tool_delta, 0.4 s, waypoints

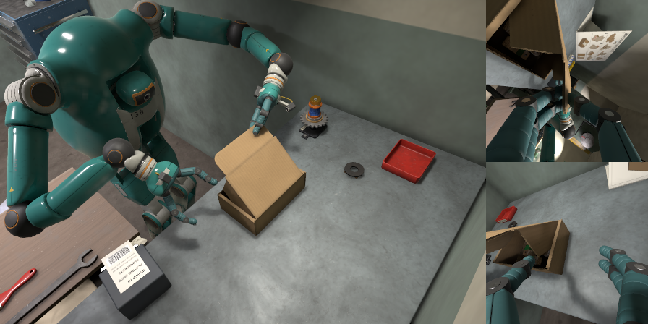R -177 653 490, 75 63 -20, -49 34 -80, 98, tips 0 -58 146, 12 57 148, -12 57 147. L -24 577 660, -37 32 -87, 29 -85 -44, 0, tips 0 7 144, 12 -8 146, -12 -6 146. Base. Camera 1614, -7 72 69, 99 10 0

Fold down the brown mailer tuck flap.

R535500508547492475528t500481498i500521497m500521498 L506486504496500544500t500475484i500524487m500519489 B500500500
